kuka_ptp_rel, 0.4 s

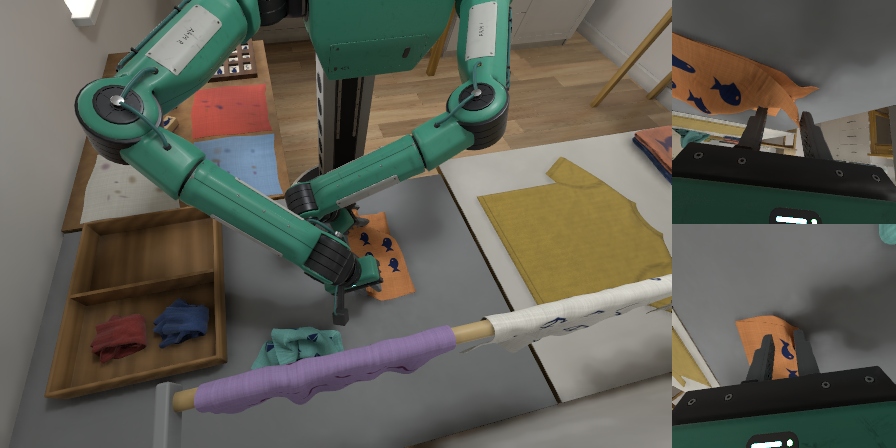R joints 85 39 -115 93 -75 37 -131, 607 -129 37, 7 49 -87, -10 -86 -49, 24. L joints 77 -21 -117 67 -81 109 -166, 408 -98 35, -18 70 -70, -97 -25 1, 39. Torso joints 652. Base. Camera 826 -283 719, -50 15 -85, 24 97 3

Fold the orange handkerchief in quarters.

R: PTP_REL {A1 1.95, A2 1.71, A3 0.05, A4 1.54, A5 0.15, A6 2.41, A7 0.39}
R: GRIP(23.8)
L: PTP_REL {A1 1.15, A2 -0.60, A3 1.81, A4 0.05, A5 0.77, A6 0.10, A7 1.01}
L: GRIP(43.6)
